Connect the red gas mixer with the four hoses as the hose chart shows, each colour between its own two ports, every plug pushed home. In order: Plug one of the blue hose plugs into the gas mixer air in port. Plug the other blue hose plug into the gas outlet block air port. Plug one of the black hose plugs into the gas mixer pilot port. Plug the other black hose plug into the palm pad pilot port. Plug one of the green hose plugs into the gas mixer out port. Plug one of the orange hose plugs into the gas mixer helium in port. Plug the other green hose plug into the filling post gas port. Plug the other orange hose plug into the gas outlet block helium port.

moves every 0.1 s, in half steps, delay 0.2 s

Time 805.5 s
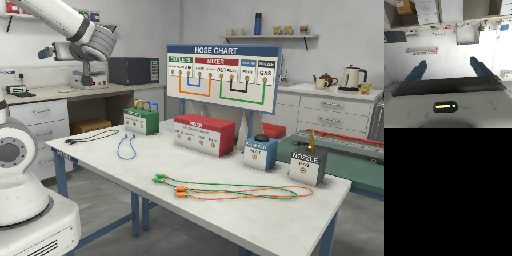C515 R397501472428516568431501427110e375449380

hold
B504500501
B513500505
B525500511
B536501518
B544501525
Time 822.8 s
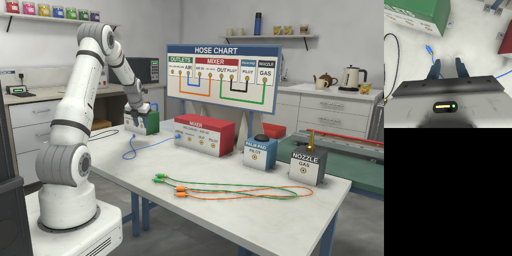C515 R434588590509591542596503474037e421487485

R464534535500490497500
R483532524
R497522513
R501512504
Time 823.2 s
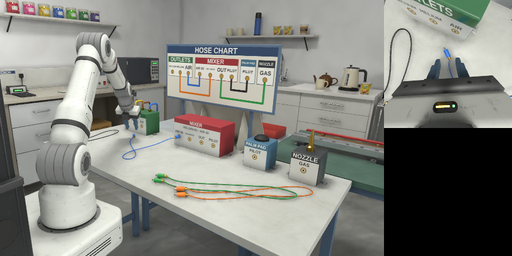C515 R422594599507590542599499484037e416494493

R501502502
hold
hold
hold
hold
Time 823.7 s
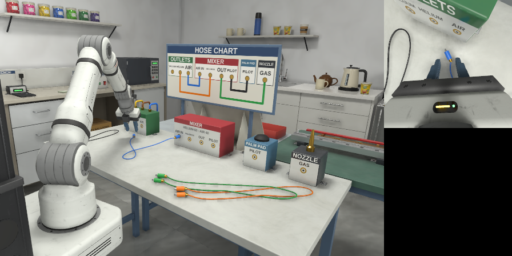C515 R422596601507590542599500484037e416496496

R501500502
R500504503
R501514507
R502524512
R504530515502502499500
R503532516
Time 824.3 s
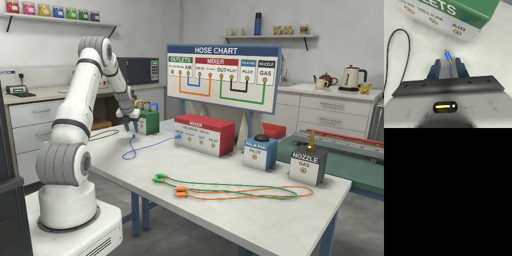C515 R422598602507590543599500484037e416497496

R501528514
R502522512
R502512506
R501506502
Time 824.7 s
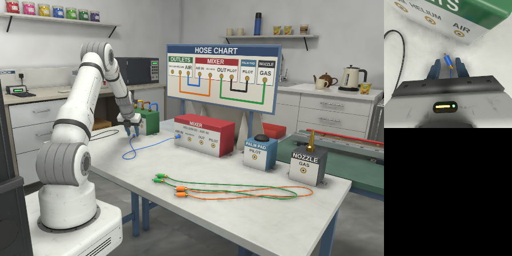C515 R423604605508590543599499483037e416501501

R500502500
hold
R500500500500500500463
hold
hold
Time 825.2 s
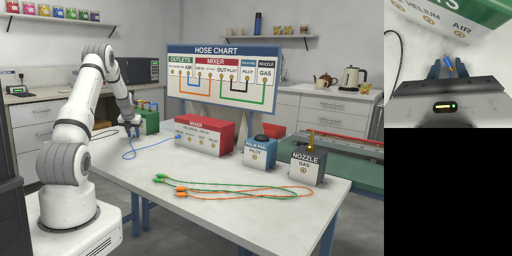C515 R423605605508590543599499483037e416502502

hold
hold
hold
hold
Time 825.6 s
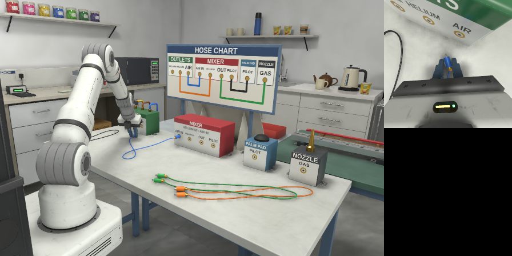C515 R423605605508590543599499483015e416502502

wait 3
R499498498
R499492498
R499480498500502500500
R497466497500504500500
R492448494498514501500
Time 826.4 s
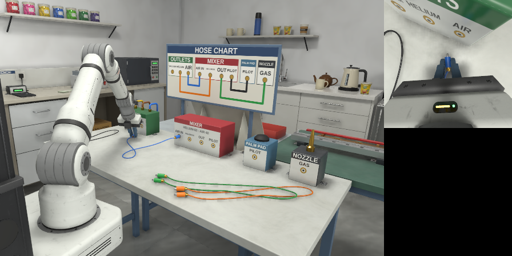C515 R423605605508590543599499483014e416502502

R486438486498524501500
R478442479497536500500
R474458475499544498500
R475478479500548500500
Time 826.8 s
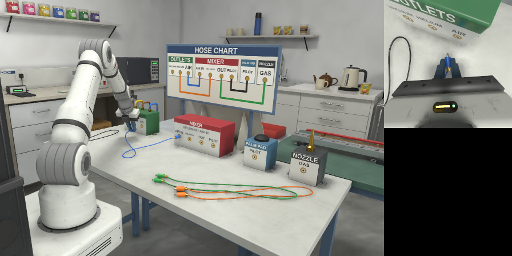C515 R422596604511590542597500474014e414498498

R483496486502544499500
R497510500502532499500
R509518514502522499500
R518520522
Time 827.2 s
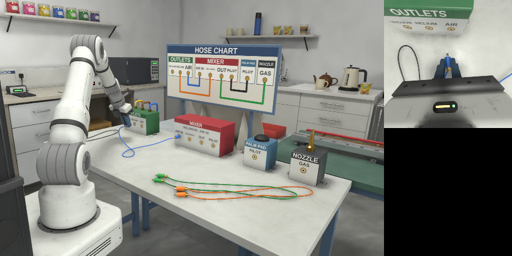C515 R417590600524590536584500446014e409496495

R519516523
R514510517
R508504509
hold
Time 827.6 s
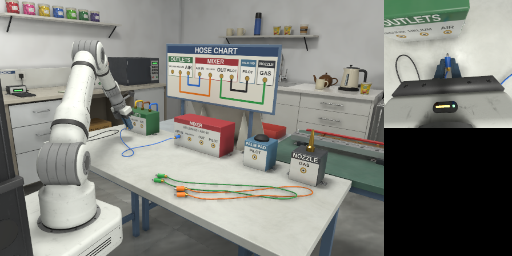C515 R420594603528590534578499438014e409500500

hold
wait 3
R503500503
R507500505500502500500
R517500514
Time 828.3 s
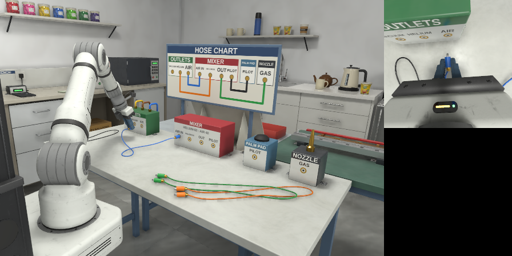C515 R421594604527590534579500438014e409501501

R523500522
R529500526
R526500525
R521500522
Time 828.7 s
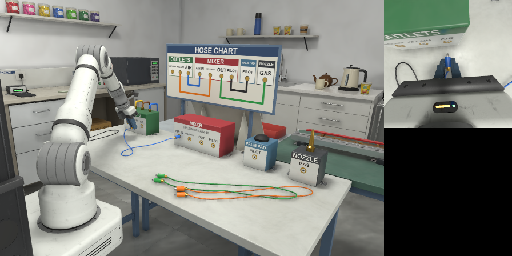C515 R424595608528590534578499438014e411503503

R515500519
R515500516
R515498516
R514500517
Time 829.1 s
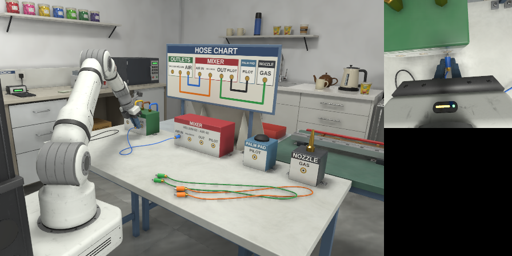C515 R428595612528590534578499438014e413507506

R515500519
R514500517
R514500517504500499500
hold
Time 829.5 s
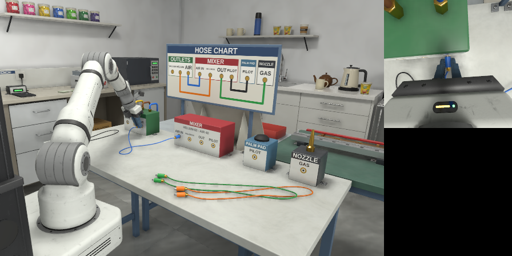C515 R430595614527591533578499437014e414509507

R509500511
R505500506
R503500503
R499500498
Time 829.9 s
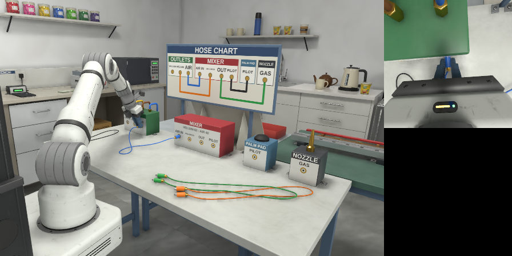C515 R430595614527591533578499437014e414510508

R496500495
R495500494
hold
hold
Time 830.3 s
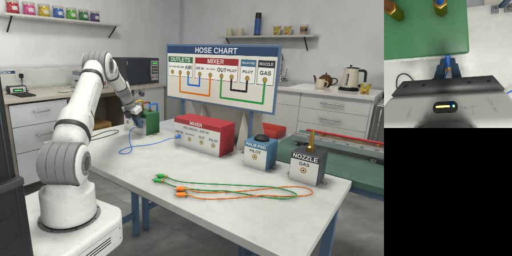C515 R430595614528590535578500438014e414508507

R495498494498502501516
hold
hold
R496498495
hold
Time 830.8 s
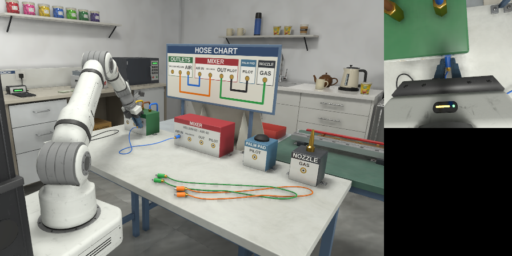C515 R430595614528590535578500437016e413508507

hold
hold
hold
R499498498
R497494497
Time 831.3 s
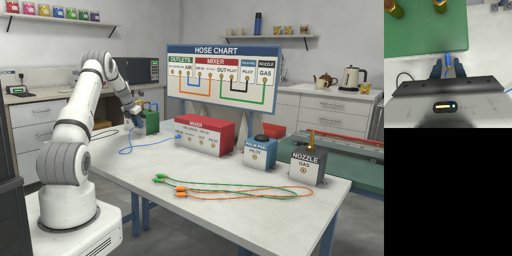C515 R429595613528590534578500437030e413508507

R494482492
R490470488500498500500
R482460484499492498500
R475458482496484498500
